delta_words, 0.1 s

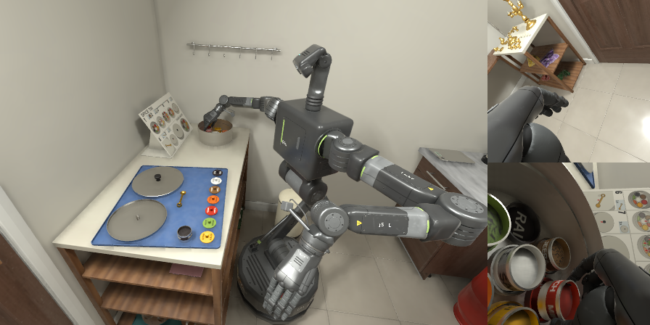R -217 692 1478, -34 91 25, -59 0 -81, 31, tips 15 15 124, 15 78 125, 6 45 63, -11 43 56, -22 42 51. L 127 579 310, 0 100 0, 72 0 70, 96, tips 15 12 123, 21 -106 124, 4 -106 125, -13 -107 122, -28 -104 102. Base. Camera 747, 3 55 84, 100 -5 0

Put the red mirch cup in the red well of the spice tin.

R down 17 tipaway 0 close 15t501521496i502479496m500500500r500500500l500500500 L right 0 B500500500
